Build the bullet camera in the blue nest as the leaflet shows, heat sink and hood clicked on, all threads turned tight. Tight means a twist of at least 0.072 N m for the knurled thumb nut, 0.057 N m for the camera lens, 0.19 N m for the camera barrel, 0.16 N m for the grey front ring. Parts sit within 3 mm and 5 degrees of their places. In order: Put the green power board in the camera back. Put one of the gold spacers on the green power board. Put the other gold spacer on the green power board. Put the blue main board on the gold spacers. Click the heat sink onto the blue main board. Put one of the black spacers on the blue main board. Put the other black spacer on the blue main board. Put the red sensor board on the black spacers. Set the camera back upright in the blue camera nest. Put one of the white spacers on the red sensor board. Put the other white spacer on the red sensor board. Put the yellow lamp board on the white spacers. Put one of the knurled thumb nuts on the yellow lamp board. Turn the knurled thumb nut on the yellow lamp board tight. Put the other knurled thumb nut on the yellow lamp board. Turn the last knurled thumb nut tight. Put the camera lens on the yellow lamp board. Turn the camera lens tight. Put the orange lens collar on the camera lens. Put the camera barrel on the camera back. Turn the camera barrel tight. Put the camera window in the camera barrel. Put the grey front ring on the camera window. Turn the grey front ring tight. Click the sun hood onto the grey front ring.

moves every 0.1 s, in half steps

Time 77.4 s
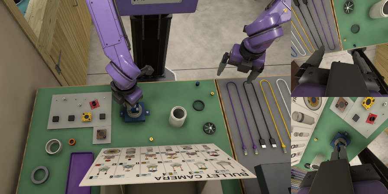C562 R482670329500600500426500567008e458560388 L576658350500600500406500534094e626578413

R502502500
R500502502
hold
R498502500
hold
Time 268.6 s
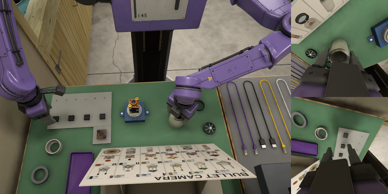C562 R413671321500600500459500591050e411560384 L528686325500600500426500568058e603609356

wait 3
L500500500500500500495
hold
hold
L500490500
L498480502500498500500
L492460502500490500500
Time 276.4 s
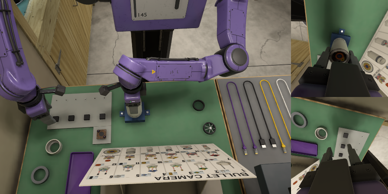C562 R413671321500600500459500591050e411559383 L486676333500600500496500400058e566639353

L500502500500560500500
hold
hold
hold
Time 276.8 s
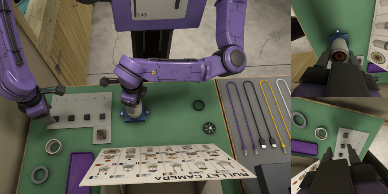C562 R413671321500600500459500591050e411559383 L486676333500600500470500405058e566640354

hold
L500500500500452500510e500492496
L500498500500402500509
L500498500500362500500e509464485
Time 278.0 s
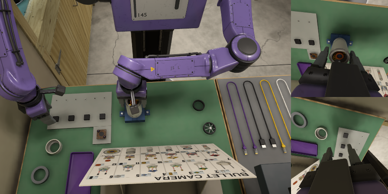C562 R413671321500600500459500591050e411560383 L486676333500600500600500506067e568624349

L502498500500342500500
L502498500500342500500e500454496
L500500500500344500500
L500500500500344500500e498456500
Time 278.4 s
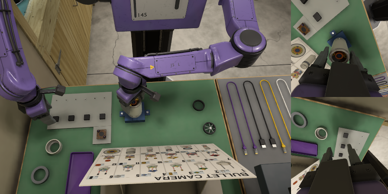C562 R413671321500600500459500591050e411559383 L486676333500600500568500574067e568616348

L500500500500344500500
L500500500500342500500e496450502
L500500502500342500500
L500500502500342500500e490452505
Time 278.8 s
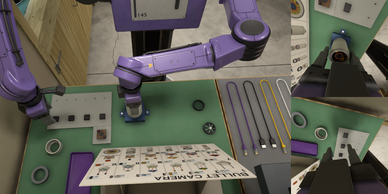C562 R413671321500600500459500591050e411560383 L486676333500600500487500599067e567608349

L500498500500342500500
L500498500500342502500e488448509
L502498498500358500487
L500500500500440500500e496482504
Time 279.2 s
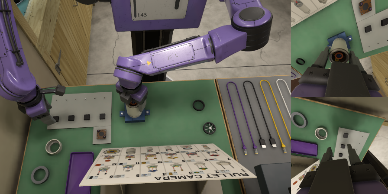C562 R413671321500600500459500591050e411560383 L486676333500600500410500544058e565599350

L500500500500536500500
L500502500500610500500e514544491
L500502500500644500496e518554491
L500502500500654500500e514562491
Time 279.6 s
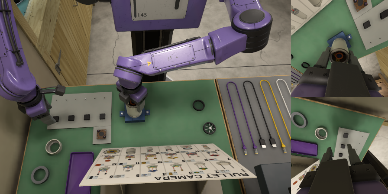C562 R413671321500600500459500591050e411560383 L486676333500600500430500572058e566603349

L500502500500658500500
L500502500500658500500e510558495
L500502500500658500500
L500502500500658500500e506558500
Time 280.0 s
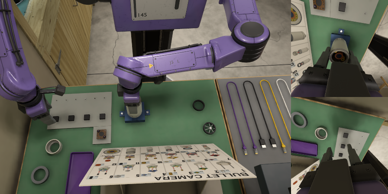C562 R413671321500600500459500591050e411560383 L486676334500600500511500599058e568611348

L500502500500658500500
L500502500500658500500e506558504
L500502500500658500500
L500502500500658500500e500554506
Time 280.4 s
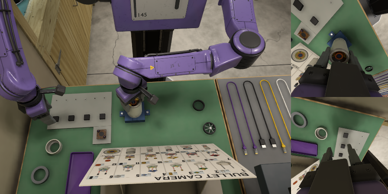C562 R413671321500600500459500591050e411559383 L486676334500600500577500564058e568620349

L500502500502658500500
L500502500502658500500e499556510
L500502500500658500500
L500502500500658502500e495554512
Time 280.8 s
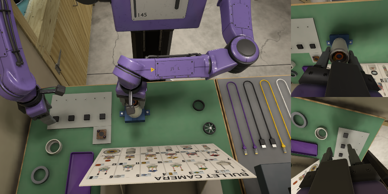C562 R413671321500600500459500591050e411559383 L486676334500600500596500471058e568627350

L500502500500658502500
L500502500500658500500e491550515
L500502500500658500500
L500502500500658500500e487550517
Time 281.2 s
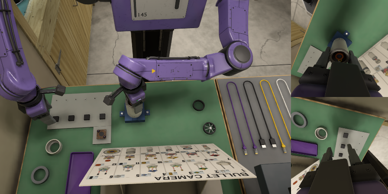C562 R413671321500600500459500591050e411559383 L486676334500600500548500412058e567635352

L500502500500650500500
L500502500500608500500
L498502500500562500500
hold
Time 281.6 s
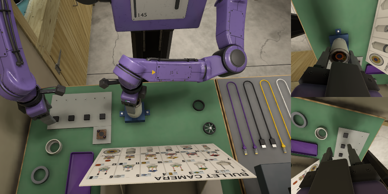C562 R413671321500600500459500591050e411560383 L486676333500600500475500403058e566640354

hold
hold
hold
L500500500500450500510e504494498
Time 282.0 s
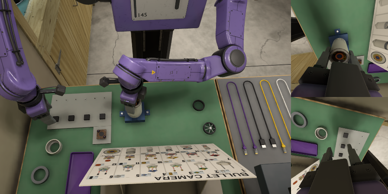C562 R413671321500600500459500591050e411560383 L486676333500600500469500405058e565640354

L500500500500400500509
L500500500500360500500e511466487
L500498500500348500500
L500498500500344500500e511460487
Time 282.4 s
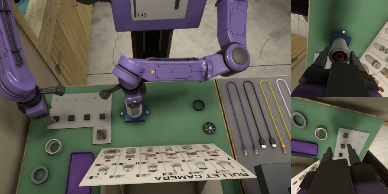C562 R413671321500600500459500591050e411559383 L486677334500600500530500405067e567635352

L500498500500342500500
L500500500500342500500e509460489
L500500500500342500500
L500500500500342500500e506458492
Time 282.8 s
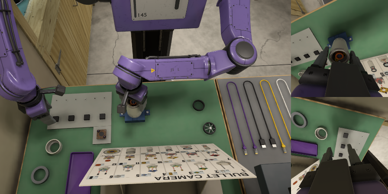C562 R413671321500600500459500591050e411560383 L486677333500600500593500463067e568628350

L500498500500342500500
L502498500500342500500e506456494
L502500500500342500500
L500500500500344500500e500458496
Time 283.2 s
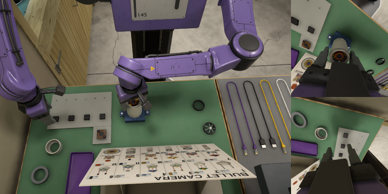C562 R413671321500600500459500591050e411560383 L486676333500600500588500548067e569620349

L500500500500344500500
L500498500500344500500e496454496
L500500500500342500500
L500500502500342500500e496448502
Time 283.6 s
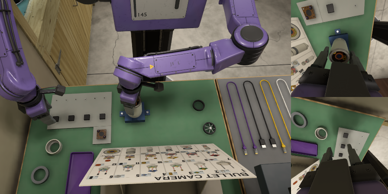C562 R413671321500600500459500591050e411559383 L486676333500600500520500598067e568612348

L500500500500342500500e490450503
L500498502502342500500
L500498500502342500500e488448507
L502500500500342500500
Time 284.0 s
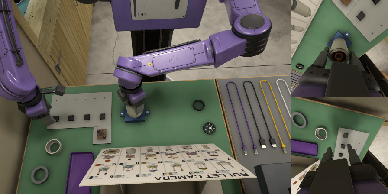C562 R413671321500600500459500591050e411559383 L486676334500600500437500577067e566603349

L502500500500358500487e486456509
L502500500500440500500
L500500500500536500500e504520496
L500500500500610500500
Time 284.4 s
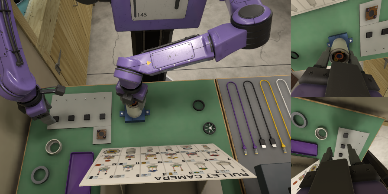C562 R413671321500600500459500591050e411559383 L486677333500600500409500541058e565599350

L500500500500644500500e514554491
L500500500500654502495
L500500500500658500500e512562493
L500502500500658500500
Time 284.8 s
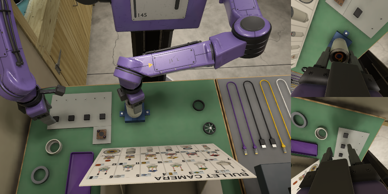C562 R413671321500600500459500591050e411560383 L486677333500600500467500595058e567607349

L500502500500658500500e506554498
L500502500500658500500e504552500
L500502500500658500500e506556502
L500502500502658500500
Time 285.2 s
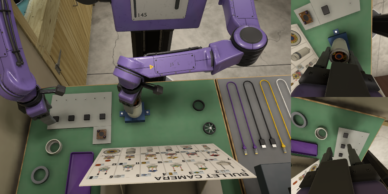C562 R413671321500600500459500591050e411560383 L486677334500600500543500590058e568616348

L500502500502658500500e500550504
L500502500502658500500e498552506
L500502500500658502500
L500502500500658502500e498550508
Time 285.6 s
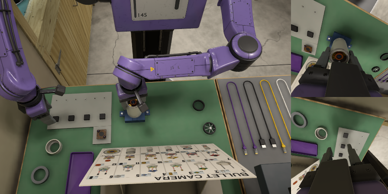C562 R413671321500600500459500591050e411560383 L486677333500600500599500514058e568624349

L500502500500658502500e497550510
L500502500500658500500e495552512
L500502500500658500500
L500502500500656500500e491546513
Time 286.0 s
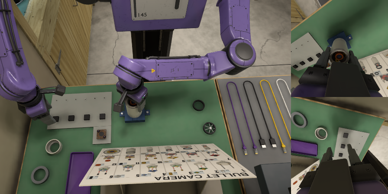C562 R413671321500600500459500591050e411559383 L486677333500600500574500433058e568631351

L500502500500658500500e489546515
L500502500500658500500e487548517
L500502500500650500500
L500502500500608500500
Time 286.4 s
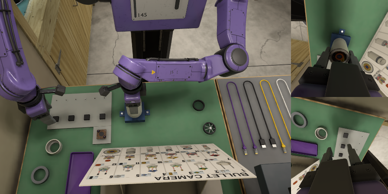C562 R413671321500600500459500591050e411560383 L486677333500600500496500400058e566638353

L500502500500562500500e494520508
hold
hold
hold
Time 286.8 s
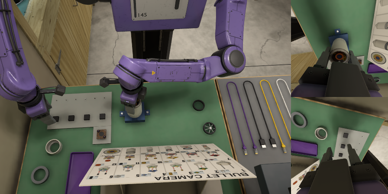C562 R413671321500600500459500591050e411560383 L486677333500600500470500405058e565641354

hold
L498500500500450500510
L498500500500400500508e507474490
L500498500500360500500
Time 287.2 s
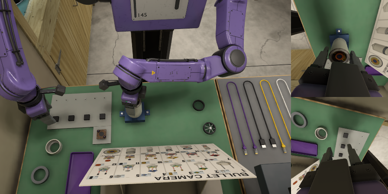C562 R413671321500600500459500591050e411560383 L486677333500600500489500401066e566639353

L500498500500348500500e511458485
L502498500500344500500e511456485
L500498500500342500500
L500500500500342500500e507454488
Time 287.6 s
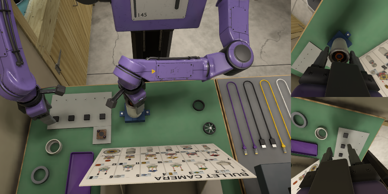C562 R413671321500600500459500591050e411560383 L486677333500600500560500420066e568632351

L500500500500342500500e505456490
L500500500500342500500
L502498500500342500500e504454492
L502498500500342500500
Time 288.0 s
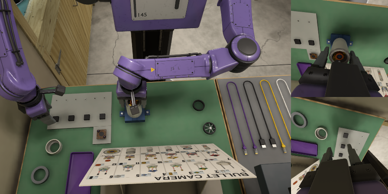C562 R413671321500600500459500591050e411559383 L486677333500600500600500506066e568624349

L502500500500344500500e500454494
L500500500500344500500e500456496
L500500502502342500500
L500498502502342500500e496454496
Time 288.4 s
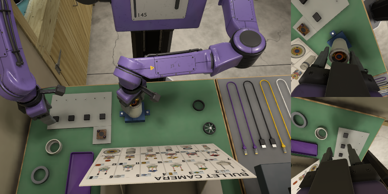C562 R413671321500600500459500591050e411559383 L486677333500600500559500580066e569617348

L500498500500342500500
L500500500500342500500e496450502
L500500500500342500500e490450503
L500500500500342500500
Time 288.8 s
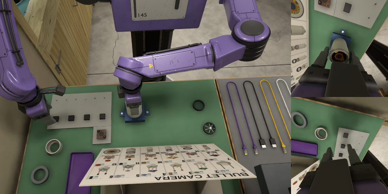C562 R413671321500600500459500591050e411560383 L486677333500600500475500597066e568608349

L500498500500344500500e488448507
L502500500500344500500
L502500500502358500489e488456509
L500500500500436500500
